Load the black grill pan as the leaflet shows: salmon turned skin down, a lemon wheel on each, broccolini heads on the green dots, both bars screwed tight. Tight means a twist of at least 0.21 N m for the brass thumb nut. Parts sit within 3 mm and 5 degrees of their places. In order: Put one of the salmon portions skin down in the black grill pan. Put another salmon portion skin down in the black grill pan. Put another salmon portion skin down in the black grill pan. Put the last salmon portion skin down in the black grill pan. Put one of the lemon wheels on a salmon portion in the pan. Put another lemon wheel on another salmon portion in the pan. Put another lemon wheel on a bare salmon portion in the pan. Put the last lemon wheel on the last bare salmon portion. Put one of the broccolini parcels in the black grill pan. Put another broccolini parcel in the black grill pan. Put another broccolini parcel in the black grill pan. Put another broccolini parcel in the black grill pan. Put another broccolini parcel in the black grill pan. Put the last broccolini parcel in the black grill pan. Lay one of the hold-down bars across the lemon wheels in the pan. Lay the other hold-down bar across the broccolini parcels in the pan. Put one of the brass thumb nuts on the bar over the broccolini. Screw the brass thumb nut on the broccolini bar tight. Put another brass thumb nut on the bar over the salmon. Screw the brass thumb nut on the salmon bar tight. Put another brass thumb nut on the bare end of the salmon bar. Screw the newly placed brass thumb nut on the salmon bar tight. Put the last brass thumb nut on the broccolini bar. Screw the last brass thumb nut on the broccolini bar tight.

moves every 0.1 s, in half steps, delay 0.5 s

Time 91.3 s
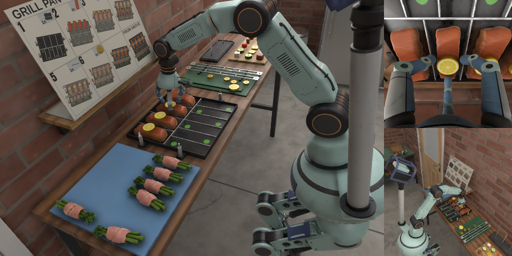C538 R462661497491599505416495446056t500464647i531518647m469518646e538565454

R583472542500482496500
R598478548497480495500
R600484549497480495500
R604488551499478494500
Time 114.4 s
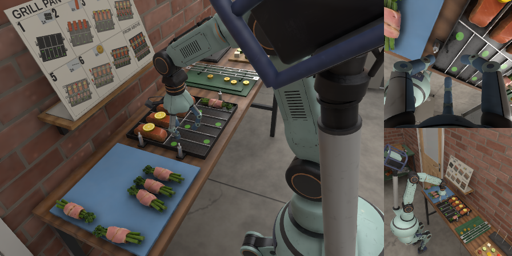C538 R476648434502600502544497590058t500463647i532518646m468519646e537548386

R483510468
R493506486
hold
hold
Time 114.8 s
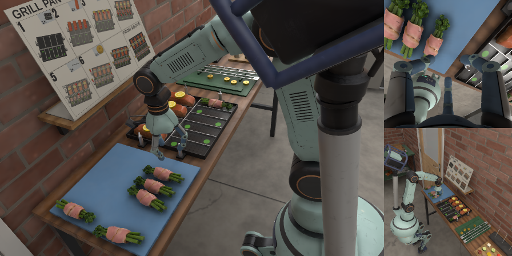C538 R464649410501600501544499590058t500463647i532518646m468519646e537547382

hold
R500508500
R500520500
R499534503
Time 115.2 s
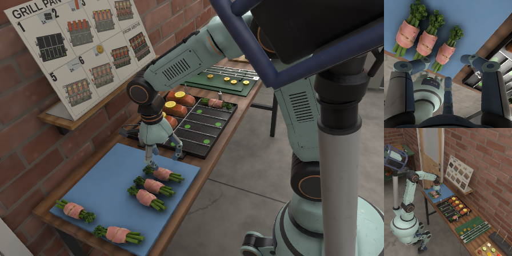C538 R462651406500600500544500590058t500463647i532518646m468519646e535548382

R499544503
R500544500
R500538500
R500528500
R500520500
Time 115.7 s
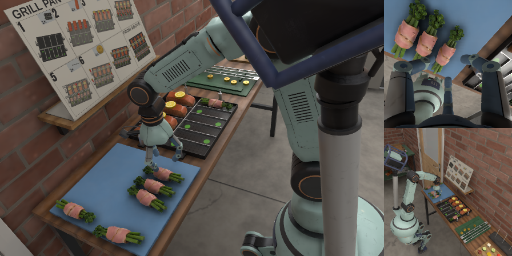C538 R462654406500600500544500590058t500463647i532518646m468519646e534548383

R500510500
R500504500
hold
hold
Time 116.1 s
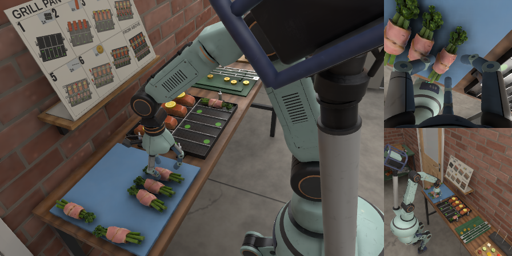C538 R462662406500600500544500590058t500463647i532518646m468519646e530550384

Rt500505500i497499501m503498501
Rm502498501
Rm503498501
Ri497498500m504498500
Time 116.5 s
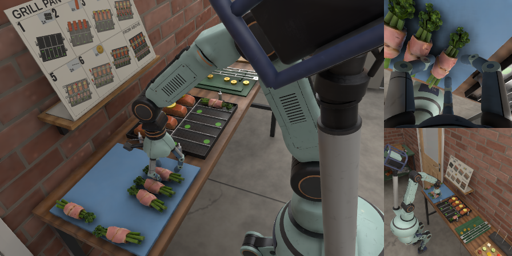C538 R462665406500600500544500590058t500463647i532518646m468519646e529550385

Ri496497500m504498500
Rm504498500
Ri496498500m504497500
Ri496497499m504497499
Rt500502499i495497499m505496498
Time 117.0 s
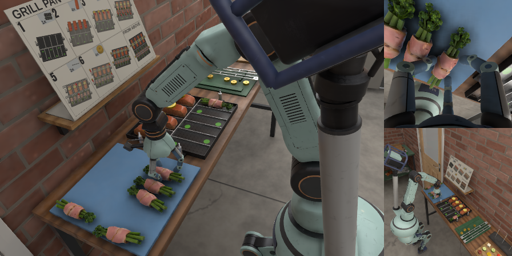C538 R462664406500600500544500590051t500467647i529517647m471517648e529550385

Ri495497499m505496498
Rt500504498i496496499m505496498
Ri496496499
R500498500t500506498i496495498m503497499
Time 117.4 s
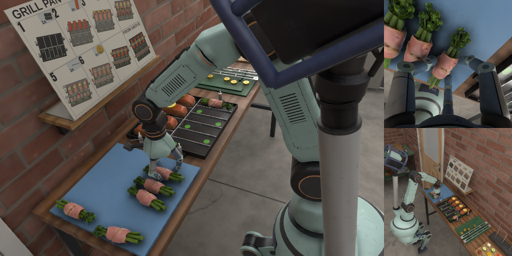C538 R462664406500600500544500590045t500467647i525515647m475515648e529550385

R500486500m502497500
R501474502t500506499i497495498
R504460507
R509448518
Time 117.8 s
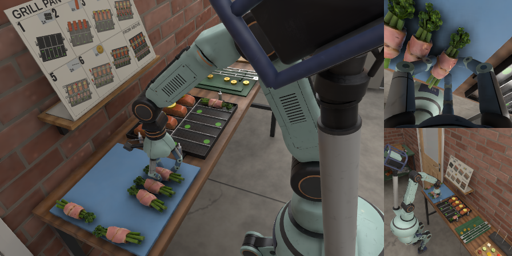C538 R462665406500600500544500590040t500467646i522513647m479513646e529550385

R522446543
R535448570
R545456592
R553466607500500500500
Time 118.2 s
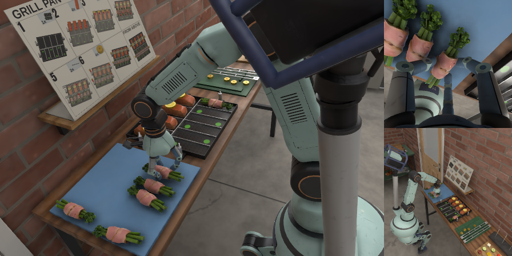C538 R462662406500600500544500590039t500467646i521512646m479513647e530550384

R555482615
R556496616
R558508618
R558518615502502499500
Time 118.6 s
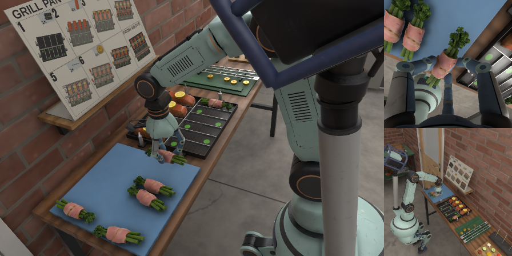C538 R468649418499600500544501590039t500467647i521512646m479513647e538547383

R560522618
R558524615
R558526615
R556526612503500498500
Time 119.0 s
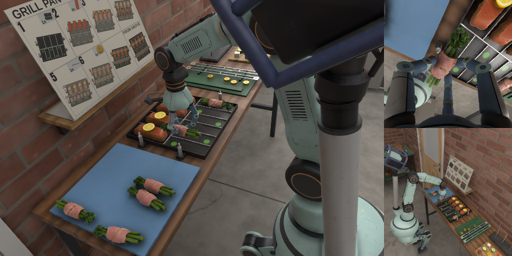C538 R480646442499600499544501590039t500467647i521512646m479513647e537548389

R547526599
R540528581
R527524554
R517518532
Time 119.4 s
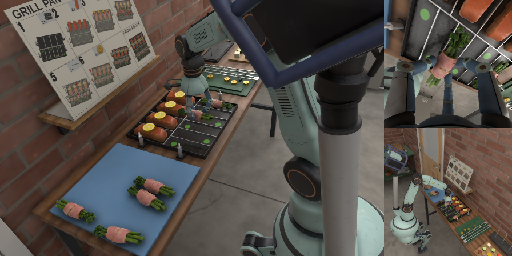C538 R493651467499600499545502589039t500467647i521512646m479513647e533553402

R507508514
hold
hold
hold
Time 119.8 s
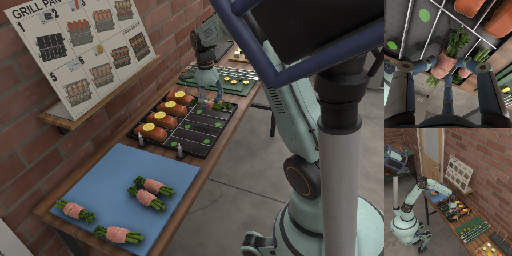C538 R502655485500600499545501589039t500467647i521512646m479513647e532558412

R500510500502502499500
R500522500501504497500
R500530500
R500534500
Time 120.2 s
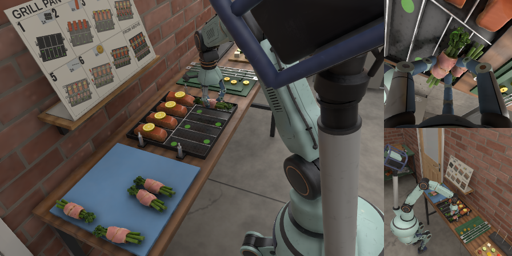C538 R504658490500600500545500589039t500467647i521512646m479513647e532560415

R500528500
R500518500
R500510500
hold
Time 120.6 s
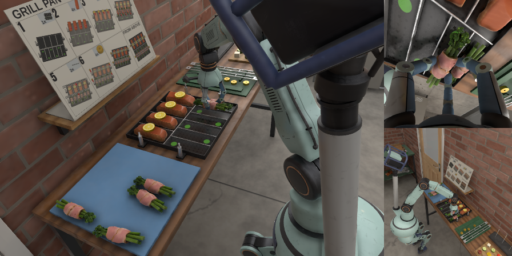C538 R504661490501600500546499589039t500467647i521512646m479513647e531561417

Rt500501500i501500500
Rt500502500m501498500
Rm501499500
Rt500501500
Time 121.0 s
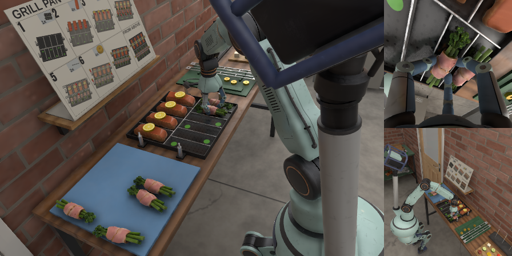C538 R504666490501600500547499588039t500467647i521512646m479513647e531562418

Rt500499500m499501500
Rt500497500i502501500m497502500
Rt500495500i504502500m495503500
Rt500493500i510506500m489506500
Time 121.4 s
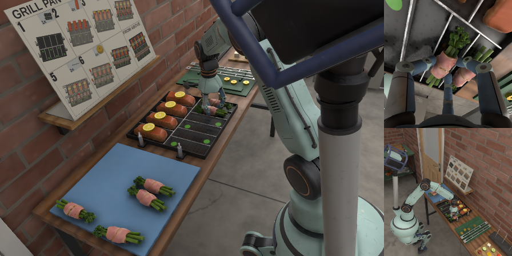C538 R504666490501600500547499588040t500466647i522513646m479512647e530562418

Rt500492500i511506500m488506500
Rt500493500i510505500m490505500
Rt500501500i507503500m493503499
Rt500506500
Rm500499500
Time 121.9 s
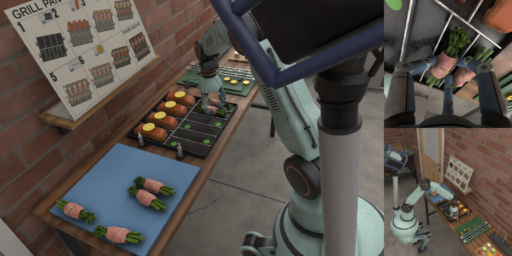C538 R504666490501600500547499589044t500465647i524514646m476515647e530562418

Ri502501501m504498501
Ri501501501
R500498500i503502501m500501500
R500490500t500500499i502501501
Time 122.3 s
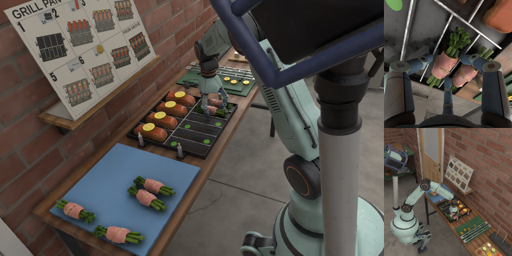C538 R504666490501600500547499589064t500459647i533519646m465520646e530562418

R499478498t500497500i501501500m497501500
R494462492t500495500m498501500
R488454479
R475458452
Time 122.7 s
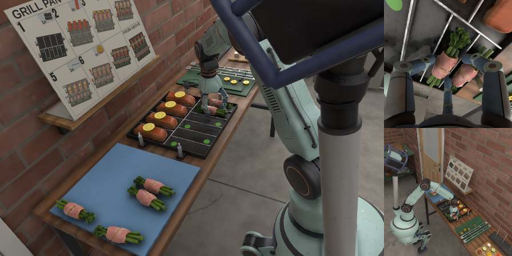C538 R504666490501600500547499589060t500463647i534519646m467519647e531562418

R463464426497502499500
R451470405
R446478394498502501500
R443482387
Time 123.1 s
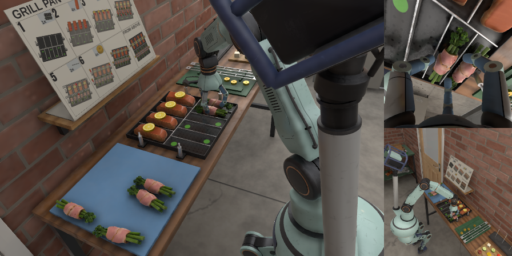C538 R504661489501600500547499588065t500461647i536521647m465520647e531560416

R443484387497502502500
R442484385
R444486388497502502500
R442490385
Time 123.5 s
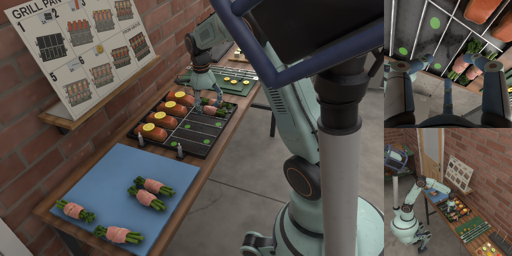C538 R496653475501600500547499588066t500459647i536521647m465520647e532554405

R443494387498502501500
R443498387
R443500387498502501500
R443502387498504501500
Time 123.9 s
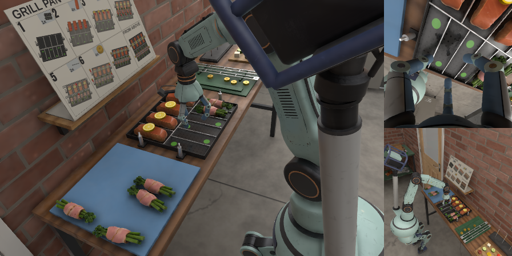C538 R482649447500600499549500587066t500459647i536521647m465521647e536548389

R443504387
R442504385500502500500
R442506389
R450510401498502501500
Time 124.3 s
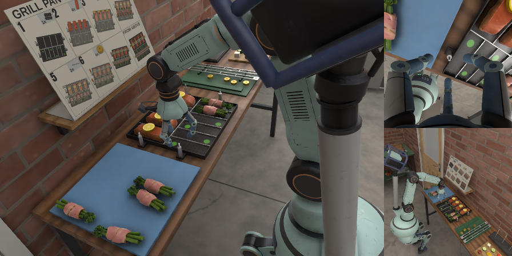C538 R470648422500600500550500587066t500459647i536521647m465521647e538547383

R459512421
R472512447
R483510468
R493506486
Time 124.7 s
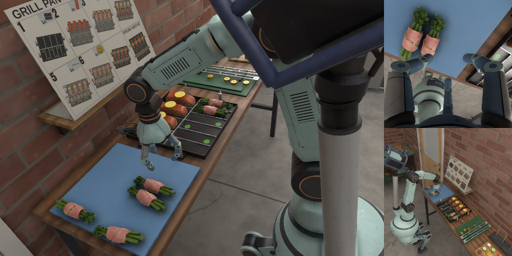C538 R458649398500600501551499586066t500459647i536521647m465521647e533548381

hold
hold
hold
hold
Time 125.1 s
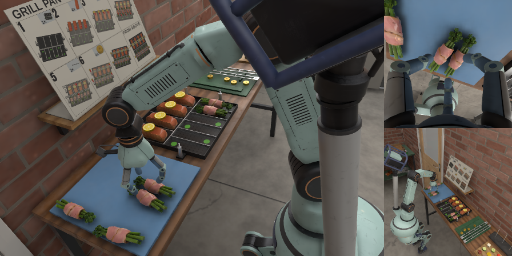C538 R450651383500600501552500585066t500459647i536521647m465521647e528550380

R500512500
R500524500
R503536501500498500500
R503544501
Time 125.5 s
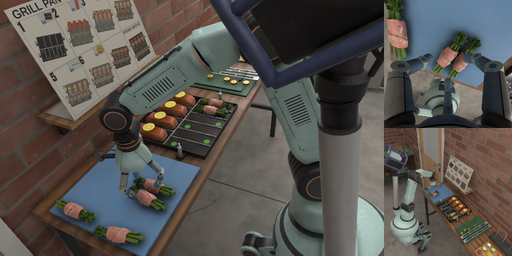C538 R449651382500600500552500585066t500459647i536521647m465521647e528550380

R500540500
R500532500
R504522502500504500500
R507514503500508500500
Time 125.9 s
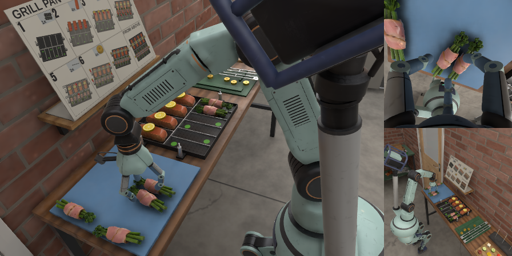C538 R450656382500600500551500586066t500459647i536521647m465521647e526551380

R508508504500514500500
R509504506500516500500
R506500506
hold
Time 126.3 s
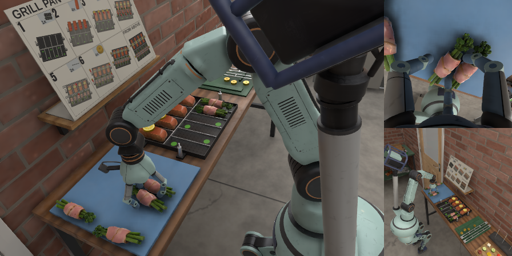C538 R450663382500600500552500585066t500459647i536521647m465521647e523552380

hold
hold
Rt500506500i497498501m503498501
hold
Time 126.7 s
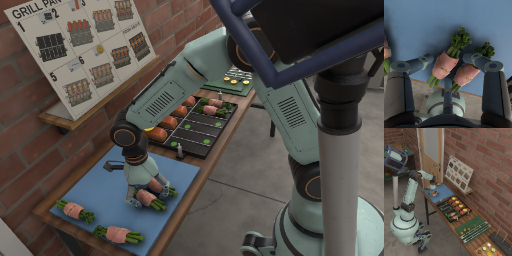C538 R452664383500600500560500580066t500459647i536521647m465521647e523552380

Rt500506500
Rt500505500i496498500m504498500
Rt500503500i496498500m504498500
Ri496498500m504498500
Ri496498500m504498500
Ri496497500m504498500
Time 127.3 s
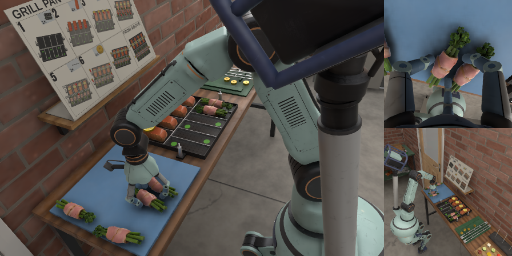C538 R452664383500600500559500580060t500464647i534519647m467519647e524552380

Ri496497500m504497500
Ri496497499m504497499
Ri495497499m505497499
Rt500501500i495497499m505497499
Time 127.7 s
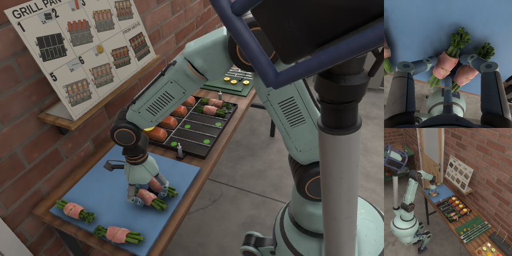C538 R452664383500600500559500580052t500468647i530517648m470517647e524552380

R500498500t500502500i495497499m505497499
R500488500t500504500i495497499m504496499
R501476502t500505499i495497499m504496499
R503460505500494500500t500506498i496496499m503495499
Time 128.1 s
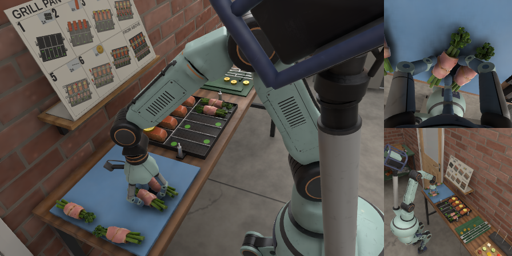C538 R452664383500600500559500580045t500467647i525515647m475515647e524552380

R508450512499486498500
R516450528499466498500
R528460546498444497500
R540474567498422497500
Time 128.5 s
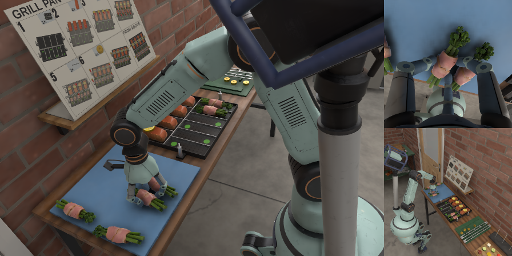C538 R452663383500600500559500580039t500467647i521513647m479513647e525552380

R547488581499410498500
R555494593499400498500
R556492597499396498500
R554490599498394501500
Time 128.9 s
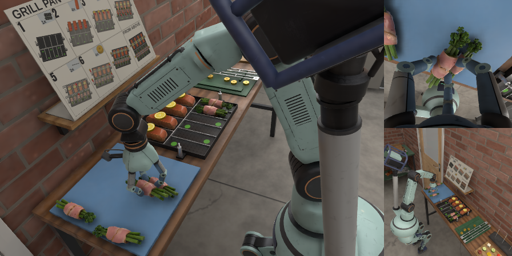C538 R454653387501600499543500590038t500467647i520513647m479512647e532549381

R554490599498394501500
R554494599500394500500
R551498601500392500500
R548506603500392500500
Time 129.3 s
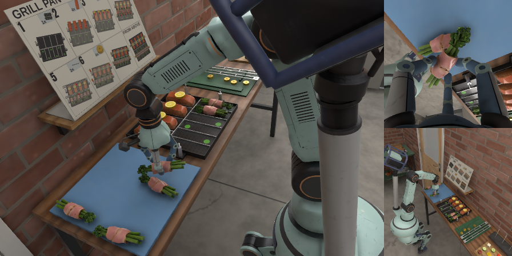C538 R465650406503600499476502597038t500467647i520513647m479512647e538547382

R543512604501394502500
R543516606501392502500
R541520605501394502500
R538522600501400502500
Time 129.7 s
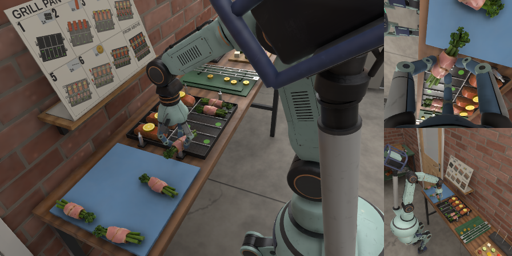C538 R477648427502600499413502550038t500467647i520513647m479512647e540547384

R536522594503404501500
R531522578503420501500
R524522564503436501500
R515518543503458501500
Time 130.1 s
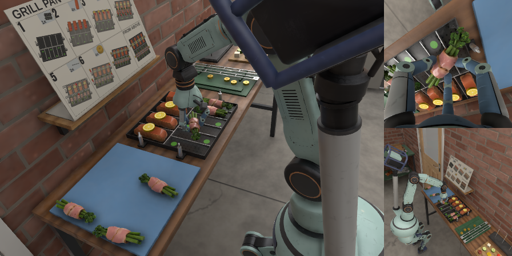C538 R487651449501600499404501473038t500467647i520513647m479512647e536549392

R508512523503476501500
R504506509502488499500
hold
R500500500
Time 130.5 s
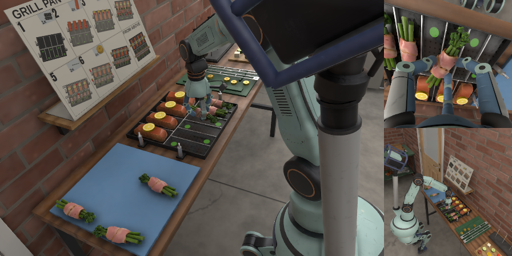C538 R493655466500600499436499424038t500467647i520513647m479512647e533552400

hold
R500502500
R500510500
R500518500499500498500
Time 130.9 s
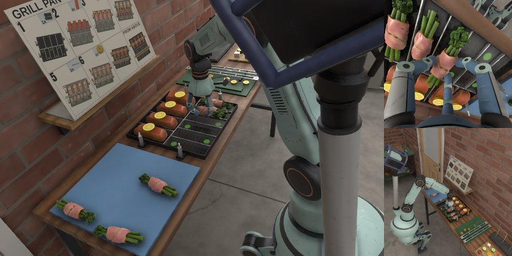C538 R496657473500600500455500411038t500467647i520513647m479512647e532554404

R499528498499500496500
R497532499
R498528501
R500520500
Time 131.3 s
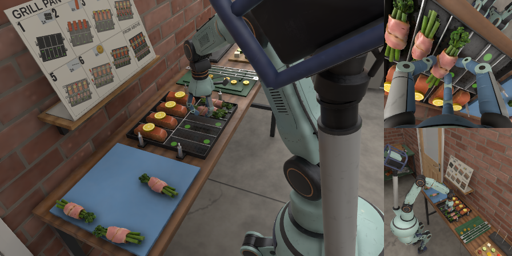C538 R496658473500600500454500411038t500467647i520513647m479512647e532555405

hold
hold
R500500500t500502500i503499500m500501500
Rt500503499i504499499
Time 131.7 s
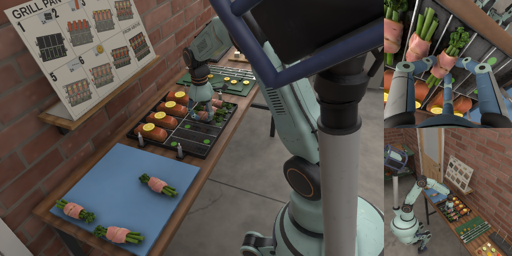C538 R496664473502600500454501411038t500467647i520513647m479512647e530556407

Rt500503499i503499500
Rt500501500i499500500m500499500
Rt500499500m498499500
Rt500497500i501501500m496500500
Rt500495500i503502500m495501500
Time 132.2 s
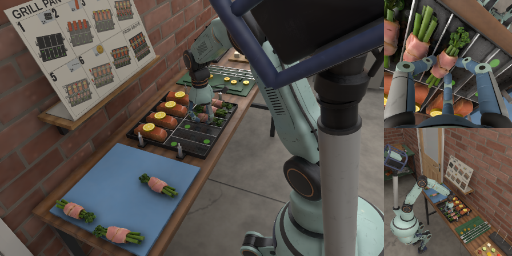C538 R496666472502600500454501411039t500466647i521513647m479513647e529557408

Rt500494500i509505500m489505500
Rt500498500m489506500
Rt500503500
Ri503501500
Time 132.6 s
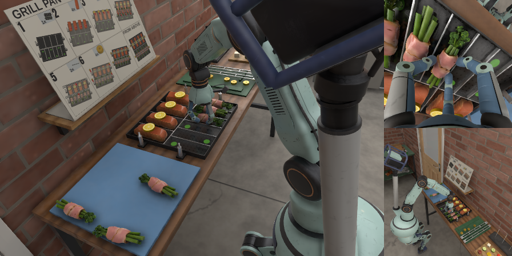C538 R496666472502600500454501411041t500466647i521513647m479514647e529557408

hold
Rm499501499
Rm500500499
Rm502499500
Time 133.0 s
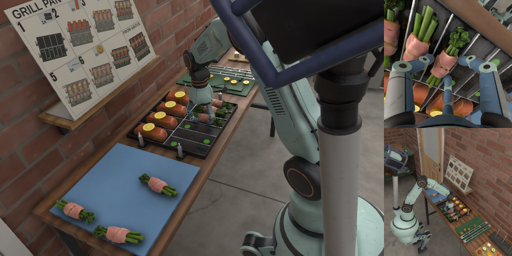C538 R496666472502600500454501411057t500461647i529518647m469518647e529557408

Rt500499500i501500500
R500490500
R499476498
R496460491
R491452480
R478454457500502500500
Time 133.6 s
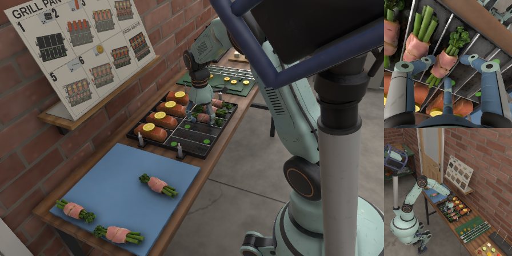C538 R496666472502600500454501411057t500464647i531518647m467519646e529557408

R467464433500504500500
R459474410500506500500
R452480393500506500500
R447484386500506500500
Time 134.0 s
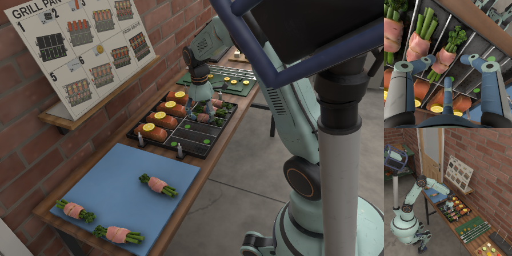C538 R495659471502600500454501411057t500464647i532518647m468518647e531554403

R446488384498506501500
R445490385498508501500
R446490387498508501500
R445494385498506501500
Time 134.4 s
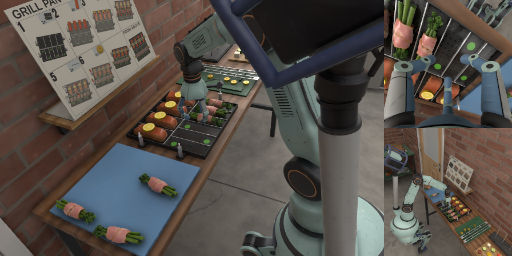C538 R489653458502600501452502412057t500463647i532518647m468518647e534551395

R445496385497504502500
R443498387497506502500
R446500394497506502500
R452506404497504502500
